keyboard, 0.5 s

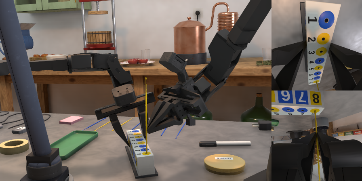R 24 208 712, -78 48 -40, 43 -5 -90, 2. L -11 271 825, 26 96 -12, 96 -24 15, 39. Camera 1113, -1 18 98, 100 4 0

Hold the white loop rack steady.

R> a1 f16 s2 i2 j1 x2 L> x10
